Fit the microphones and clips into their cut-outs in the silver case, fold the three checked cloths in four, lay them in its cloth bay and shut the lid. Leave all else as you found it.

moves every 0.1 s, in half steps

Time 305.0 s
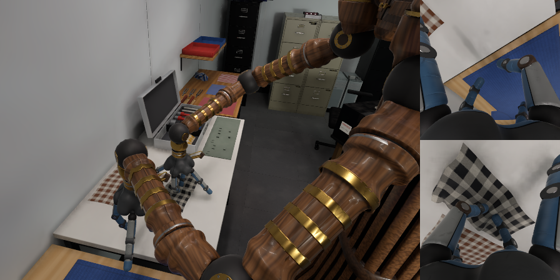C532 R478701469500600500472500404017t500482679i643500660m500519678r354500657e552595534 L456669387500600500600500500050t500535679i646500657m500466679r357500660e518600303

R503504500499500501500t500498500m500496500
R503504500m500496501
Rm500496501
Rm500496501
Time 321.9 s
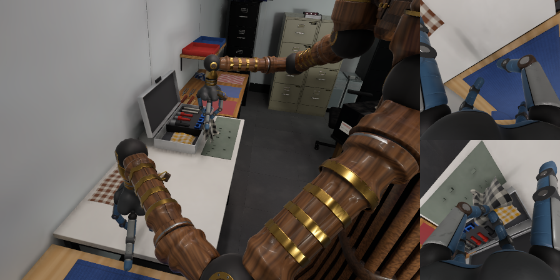C532 R508654559500600500400500507000t500486677i629500671m501505678r385500677e612581569 L456669388500600500600500500050t500535679i646500657m500466679r357500660e518600303

hold
hold
hold
hold
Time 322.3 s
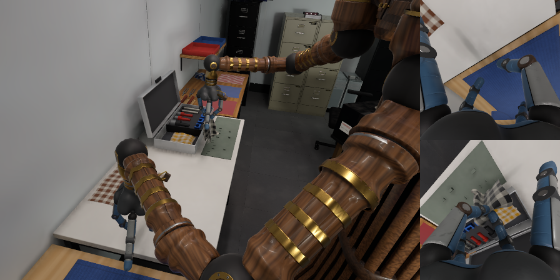C532 R508654559500600500400500507000t500486677i629500671m501505678r385500677e612581569 L456669388500600500600500500050t500535679i646500657m500466679r357500660e518600303

hold
hold
hold
hold
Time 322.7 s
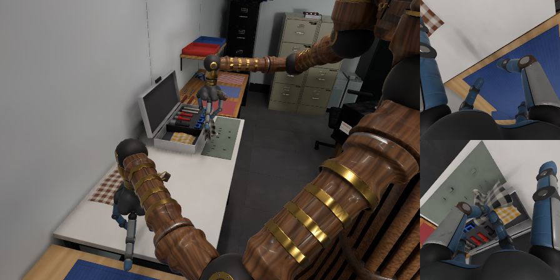C532 R508654559500600500400500507000t500486677i629500671m501505678r385500677e612581569 L456669388500600500600500500050t500535679i646500657m500466679r357500660e518600303

hold
hold
hold
hold
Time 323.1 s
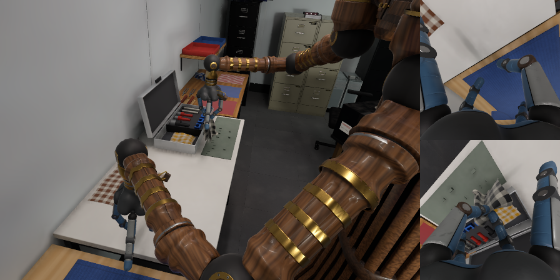C532 R508654559500600500400500507000t500486677i629500671m501505678r385500677e612581569 L456669388500600500600500500050t500535679i646500657m500466679r357500660e518600303

hold
hold
hold
hold
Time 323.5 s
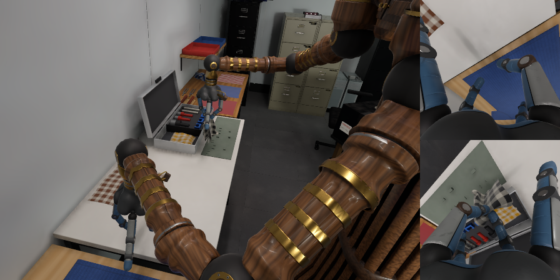C532 R508654559500600500400500507000t500486677i629500671m501505678r385500677e612581569 L456669388500600500600500500050t500535679i646500657m500466679r357500660e518600303

R503502497
R501510499
R500520500
R499528499500502500500
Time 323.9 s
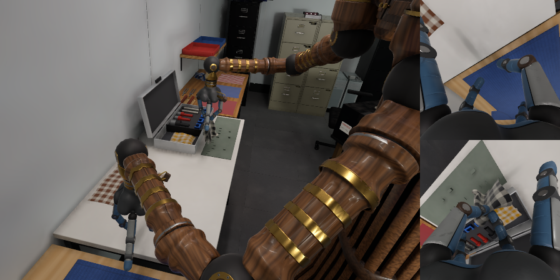C532 R508657559500600500400500507000t500486677i629500671m501505678r385500677e612583568 L456669388500600500600500500050t500535679i646500657m500466679r357500660e518600303

R499536499
R499542499
R497544500501502501500e486516491
R492544500e483514491
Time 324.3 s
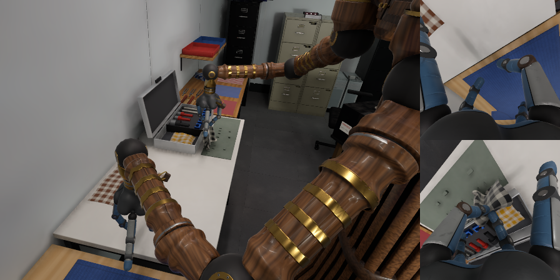C532 R507667560500600500400500508000t500486677i629500671m501505678r385500677e611586566 L456669388500600500600500500050t500535679i646500657m500466679r357500660e518600303

R484540501500502500500e473514489
R477536502500502500500e468514489
R470532503501502501500e462512489
R466526507501502501500e457508489
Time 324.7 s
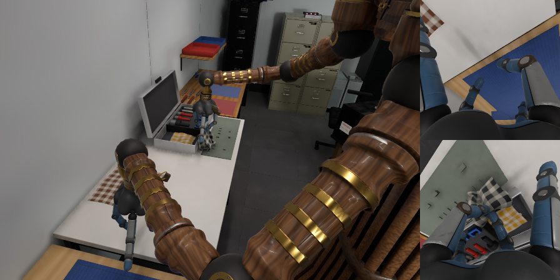C532 R502676561501600500401501510000t500486677i629500671m501505678r385500677e605589564 L456669388500600500600500500050t500535679i646500657m500466679r357500660e518600303

R462520506501502501500e452504490
R460516504501502501500e449502490
R457512507501502501500
R456508508501502501500
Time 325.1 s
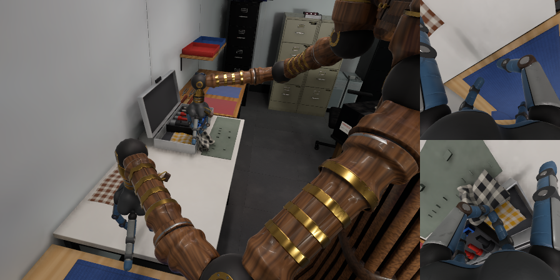C532 R492680563501600500401501512000t500486677i629500671m501505678r385500677e595590562 L456669388500600500600500500050t500535679i646500657m500466679r357500660e518600303

R457506507501502501500
R457502507501502501500
R462502506
R467500503501502501500
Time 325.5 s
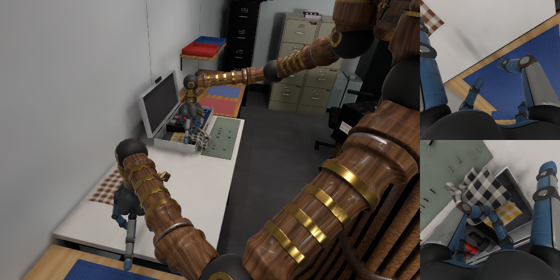C532 R483682565501600500401501513000t500486677i629500671m501505678r385500677e585589559 L456669388500600500600500500050t500535679i646500657m500466679r357500660e518600303

R477500502
R487498501
hold
R501496499
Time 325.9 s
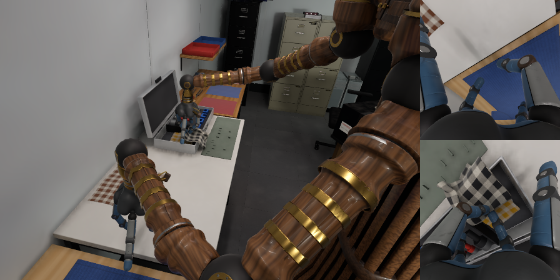C532 R479682565501600500401501513000t500486677i629500671m501505678r385500677e581589558 L456669388500600500600500500050t500535679i646500657m500466679r357500660e518600303

hold
hold
hold
R496498498
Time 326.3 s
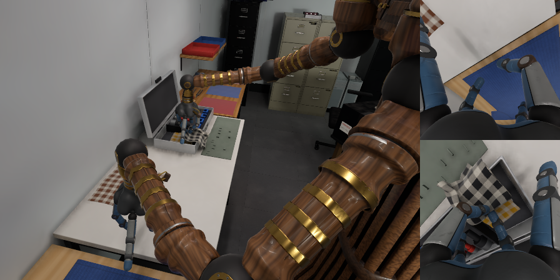C532 R479682566500600500401500513000t500486677i629500671m501505678r385500677e581589558 L456669388500600500600500500050t500535679i646500657m500466679r357500660e518600303

R492498500e479492495
R486498500e472490493
R479500501500502500500e465492489
R472500502
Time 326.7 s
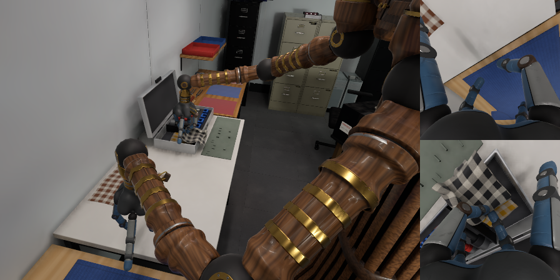C532 R475683566501600500401501514000t500486677i629500671m501505678r385500677e577587557 L456669388500600500600500500050t500535679i646500657m500466679r357500660e518600303

R467500503501502501500
R467502503
R467502503
R467502503501502501500
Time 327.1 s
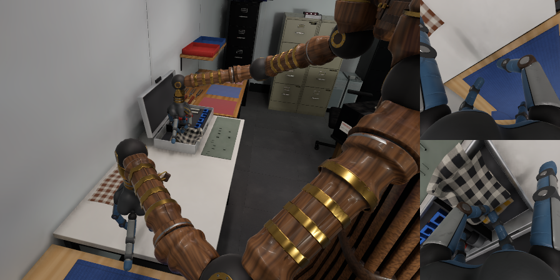C532 R467684567500600500401500515000t500486677i629500671m501505678r385500677e568586553 L456669388500600500600500500050t500535679i646500657m500466679r357500660e518600303

R467504503
R467506503
R469508502501502501500
R472506502
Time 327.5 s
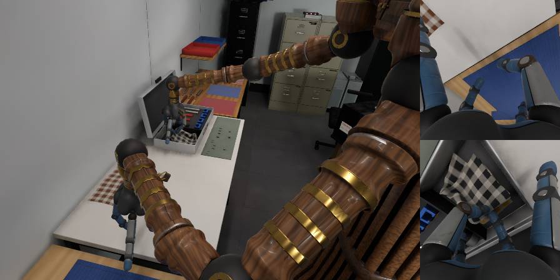C532 R459686568500600500401500516000t500486677i629500671m501505678r385500677e559585548 L456669388500600500600500500050t500535679i646500657m500466679r357500660e518600303

R477504502
R484502501
R492500500
hold
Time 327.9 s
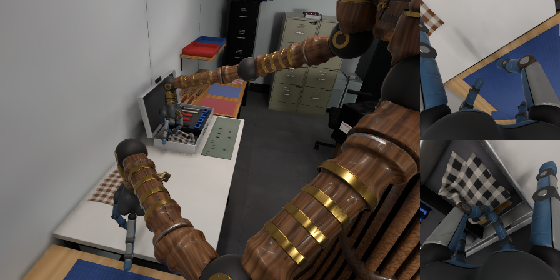C532 R456687569500600500401500517000t500486677i629500671m501505678r385500677e553584544 L456669388500600500600500500050t500535679i646500657m500466679r357500660e518600303

hold
hold
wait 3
Rt500515491i502500499m499476483r497500499
Rt500507496i505500496m499492492r485500492
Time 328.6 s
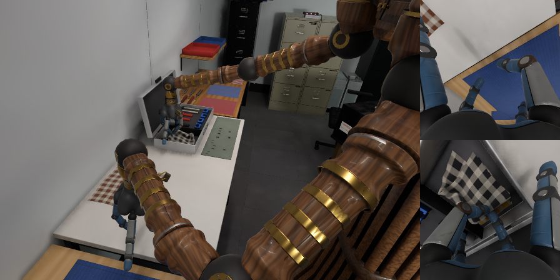C532 R456687569500600501401500517000t500486677i629500671m501505678r384500677e553584544 L456669388500600500600500500050t500535679i646500657m500466679r357500660e518600303

Rt500497500i513500490m499509499r484500491
Rt500494502i513500490m499516501r479500487
Rt500491503i512500490m499516502r482500487
Rt500495502i506500495m499511503r486500489
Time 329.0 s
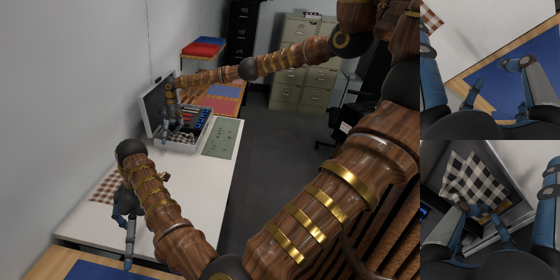C532 R456687569500600501401500517017t500481679i639500664m500517678r362500664e553584544 L456669388500600500600500500050t500535679i646500657m500466679r357500660e518600303

Ri505500496m500504501
hold
Ri505500496
Ri505500496
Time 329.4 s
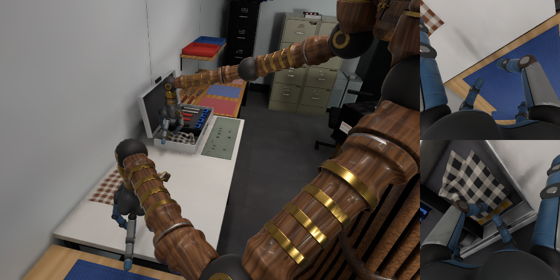C532 R456687569500600500401500517023t500479679i643500661m500521679r354500658e553584544 L456669388500600500600500500050t500535679i646500657m500466679r357500660e518600303

R500496497
R499496499
R494496500i502500498
R492496500
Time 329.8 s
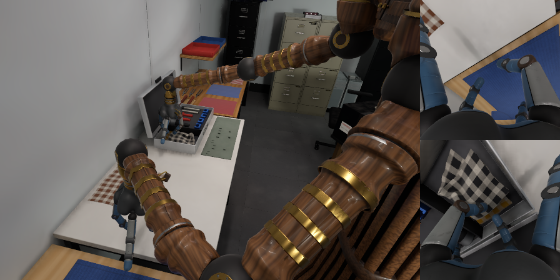C532 R455687569500600500401500517023t500479679i644500659m500521679r354500657e551583543 L456669388500600500600500500050t500535679i646500657m500466679r357500660e518600303

R490492498
R492488500500502500500
R496490498
R500494497
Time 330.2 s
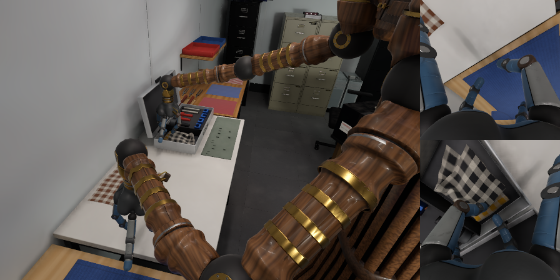C532 R452686570500600500402500517023t500479679i644500659m500521679r354500657e548582541 L456669388500600500600500500050t500535679i646500657m500466679r357500660e518600303

hold
hold
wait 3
R506496497
hold
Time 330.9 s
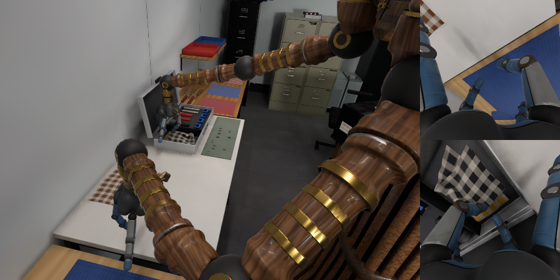C532 R452685570500600500402500517023t500479679i644500659m500521679r354500657e548582541 L456669388500600500600500500050t500535679i646500657m500466679r357500660e518600303

hold
hold
R503494497t500499500m500502500
R504490499
R504484499
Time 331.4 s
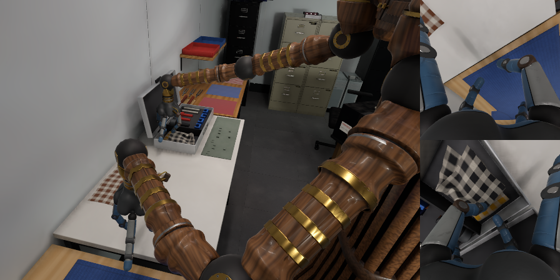C532 R452684570500600500402500517025t500478679i644500659m500523679r354500657e549582541 L456669388500600500600500500050t500535679i646500657m500466679r357500660e518600303

R506478497
R510474496e501488510
R516474496500496500500
R520474498500486500500
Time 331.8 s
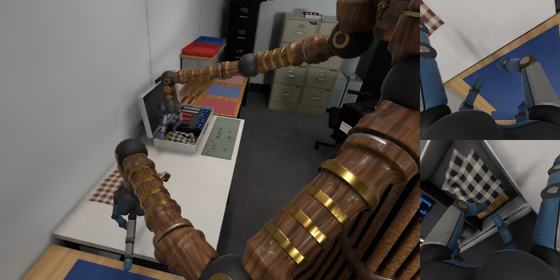C532 R454679570499600501401499515026t500478679i644500659m500523679r354500657e553580546 L456669388500600500600500500050t500535679i646500657m500466679r357500660e518600303

R523478498499474499500
R524480497499468499500
R524482497499468499500
R524482497499468501500
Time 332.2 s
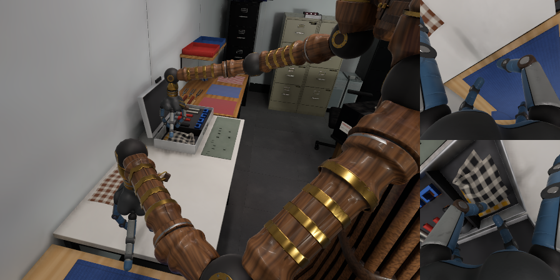C532 R459676569500600500400500491026t500478679i644500659m500523679r354500657e559580551 L456669388500600500600500500050t500535679i646500657m500466679r357500660e518600303

R527482497499468501500e518492519
R527484497499468499500
R526482498499468499500
R526482495500468500500
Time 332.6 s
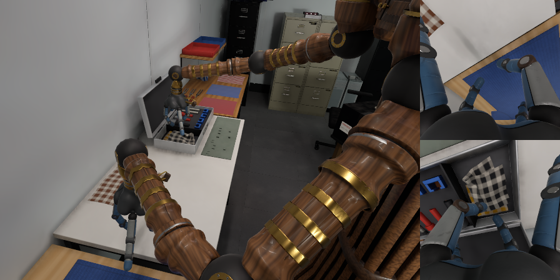C532 R465672569500600500406499466026t500478679i644500659m500523679r354500657e566579556 L456669388500600500600500500050t500535679i646500657m500466679r357500660e518600303

R526484498500468500500
R523486498500472500500
R520486498500478500500
R513490496499484499500
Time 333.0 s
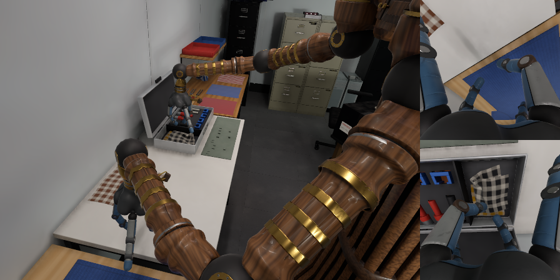C532 R469670569499600500415499448026t500478679i644500659m500523679r354500657e572578560 L456669388500600500600500500050t500535679i646500657m500466679r357500660e518600303

R509492497499490499500
hold
R503498497500498500500
R503498497
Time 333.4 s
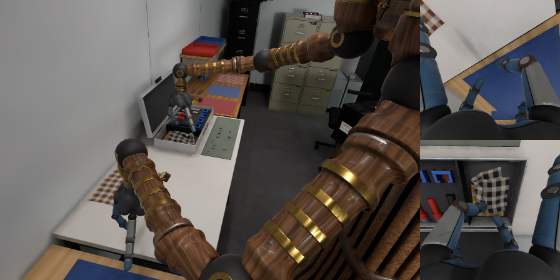C532 R469669569500600499417499445026t500478679i644500659m500523679r354500657e572578560 L456669388500600500600500500050t500535679i646500657m500466679r357500660e518600303

hold
hold
hold
R503500497501496501500t500501500m500499500
R506502500501492501500
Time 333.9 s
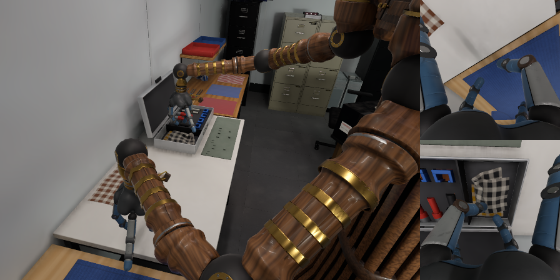C532 R470670569499600500418499443025t500478679i644500659m500523679r354500657e573578560 L456669388500600500600500500050t500535679i646500657m500466679r357500660e518600303

R508506503503488503500
R510508505504482504500e506498503
R511512506504476504500
R514514509505472506500
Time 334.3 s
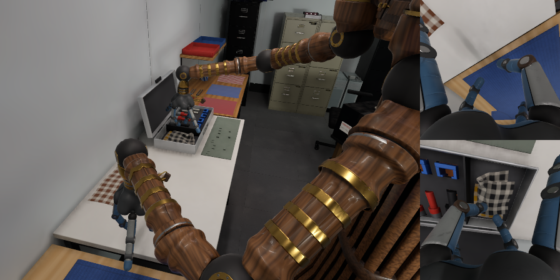C532 R471673571496600502428499431024t500479679i644500659m500522679r354500657e576578561 L456669388500600500600500500050t500535679i646500657m500466679r357500660e518600303

R514518509504470507500
R514516509504470507500
R514516509504470507500
R514516509504470507500
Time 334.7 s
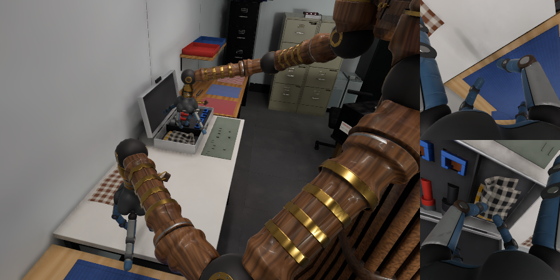C532 R474677574490599504446498416024t500479679i644500659m500522679r354500657e581580563 L456669388500600500600500500050t500535679i646500657m500466679r357500660e518600303

R515516508504470507500
R515516508504472507500e515502505
R512514508505476506500
R510508505504480504500
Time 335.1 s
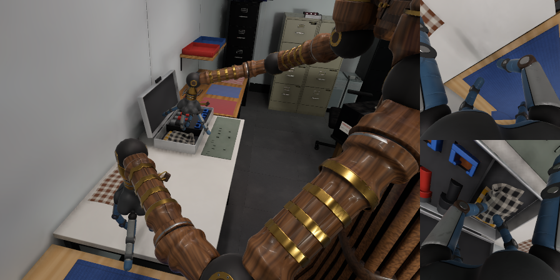C532 R476681576485599504465499406024t500479679i644500659m500522679r354500657e587581564 L456669388500600500600500500050t500535679i646500657m500466679r357500660e518600303

R508506503501484504500
R504504502500490503500
R504500499501496501500
R503498497
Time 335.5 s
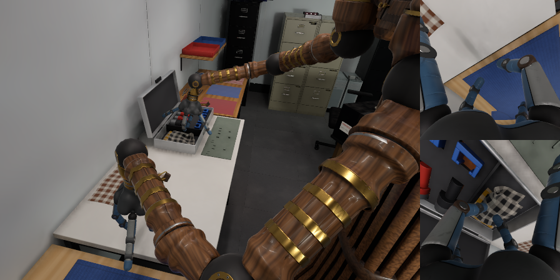C532 R477682576483598504471499404024t500479679i644500659m500522679r354500657e589582564 L456669388500600500600500500050t500535679i646500657m500466679r357500660e518600303

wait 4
R501496499
hold
hold
R500498497
hold
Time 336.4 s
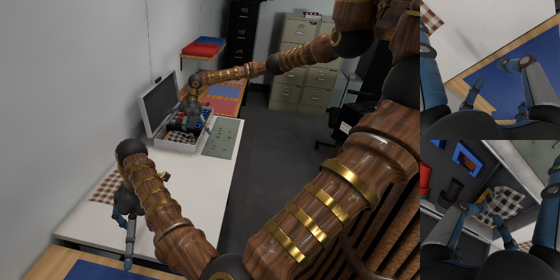C532 R477682576483598504471499404024t500479679i644500659m500522679r354500657e589582564 L456669388500600500600500500050t500535679i646500657m500466679r357500660e518600303

Rt500501500i502500498
R503500497501500499500i503500497m500499500
R506502497506500497500
R509504497507500496500
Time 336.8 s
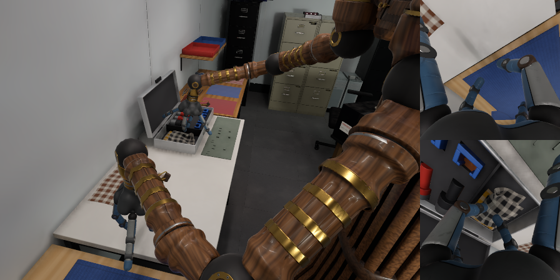C532 R477683577485599507471502404022t500480679i644500660m500522679r354500657e588582564 L456669388500600500600500500050t500535679i646500657m500466679r357500660e518600303

R509506497507500496500m500499500
R509508497509500497500
R507506496509500497500
R507506496509500497500
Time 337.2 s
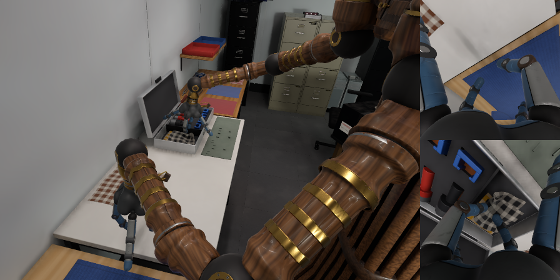C532 R479685577487598512471508405022t500480679i644500660m500521679r354500657e588582564 L456669388500600500600500500050t500535679i646500657m500466679r357500660e518600303

R507506496509498497500
R506506497509498497500
R506506497507500496500
R509508497507500496500
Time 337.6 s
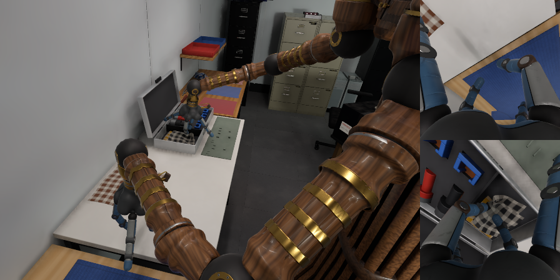C532 R480687577489598518472514405022t500480679i644500660m500521679r354500657e586582564 L456669388500600500600500500050t500535679i646500657m500466679r357500660e518600303

R509508497506500497500
R506508497504500499500
R504508499504500499500
R503508497504500499500
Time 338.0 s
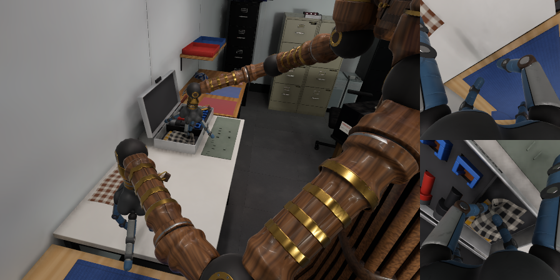C532 R481689577491597521472518406022t500480679i644500660m500521679r354500657e586583563 L456669388500600500600500500050t500535679i646500657m500466679r357500660e518600303

R504508496
R504508496503500500500
R503508497
R503508497
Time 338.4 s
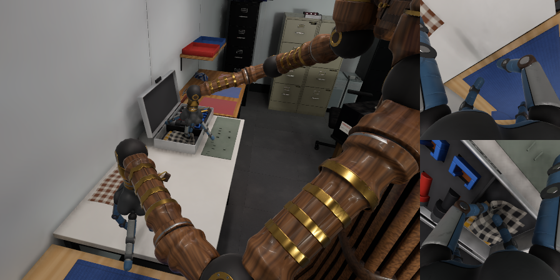C532 R481692577491597523472519406022t500480679i644500660m500521679r354500657e585584562 L456669388500600500600500500050t500535679i646500657m500466679r357500660e518600303

R501508499
R501508499
R501506499
R503506497
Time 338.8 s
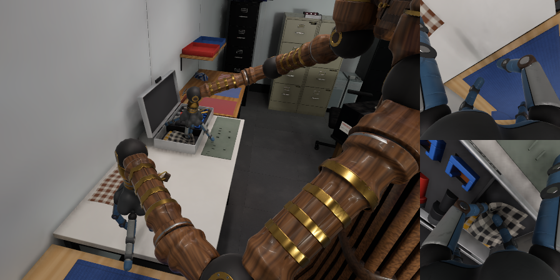C532 R481694577491597523472519406022t500480679i644500660m500521679r354500657e585585561 L456669388500600500600500500050t500535679i646500657m500466679r357500660e518600303

hold
hold
hold
Rt500506500i502500498m500495500
hold
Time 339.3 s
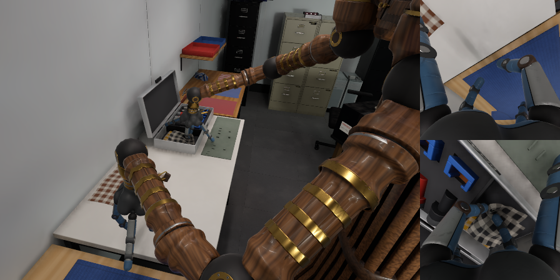C532 R481694577491597523472519406017t500482679i643500660m500519679r354500657e585585561 L456669388500600500600500500050t500535679i646500657m500466679r357500660e518600303

Rt500506500m500495500
Rt500506500m500495500
Rt500506500m500495500
Rt500506500m500494500
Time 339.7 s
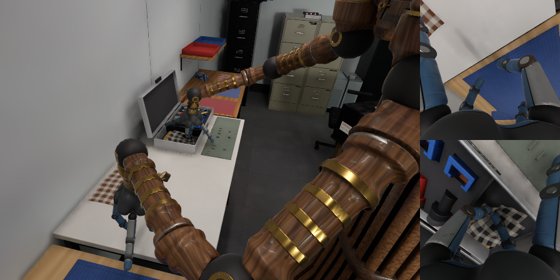C532 R481694577491597523472519406005t500489680i643500661m500514680r354500657e585585561 L456669388500600500600500500050t500535679i646500657m500466679r357500660e518600303

Rt500507499m500494499
Rt500508500m500493499
Rt500508499m500491500
Rt500509496m500490495
